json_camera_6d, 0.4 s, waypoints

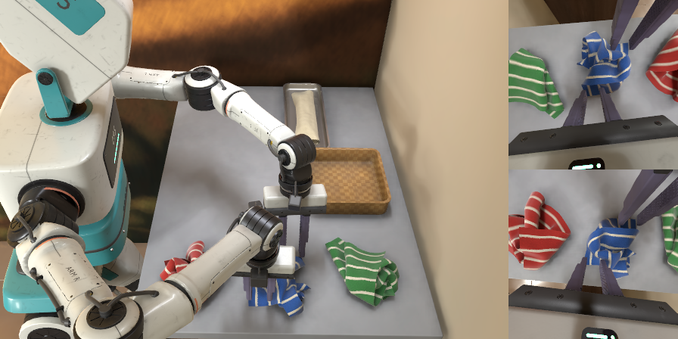R 11 259 1040, 0 62 79, 100 4 -4, 31. L 86 184 1121, 1 84 54, -100 4 -5, 31. Base. Camera 938, 0 -73 -68
{"right": {"position": [0.011, 0.259, 1.040], "rotation": [0.053, -0.785, 0.618, 0.999, 0.040, -0.035], "gripper": 0.031}, "left": {"position": [0.086, 0.184, 1.121], "rotation": [0.064, 0.534, -0.843, -0.998, 0.040, -0.050], "gripper": 0.031}, "base": [0.000, 0.000, 0.000]}

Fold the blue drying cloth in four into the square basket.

{"right": {"position": [0.012, 0.273, 1.055], "rotation": [-0.028, -0.786, 0.618, 1.000, -0.017, 0.024], "gripper": 0.031}, "left": {"position": [0.086, 0.200, 1.134], "rotation": [0.064, 0.534, -0.843, -0.998, 0.041, -0.049], "gripper": 0.031}, "base": [0.000, 0.000, 0.000]}
